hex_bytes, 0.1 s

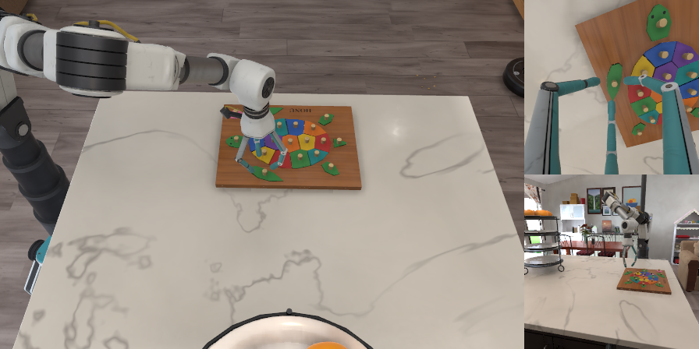R -7 937 739, 5 100 3, 76 -5 64, 49, tips 0 -31 199, 28 16 199, -27 15 199. Base. Camera 1013, 0 80 60, 100 0 0

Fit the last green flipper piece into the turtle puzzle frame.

887703761826811801B6D800800800800800800800800800800800800
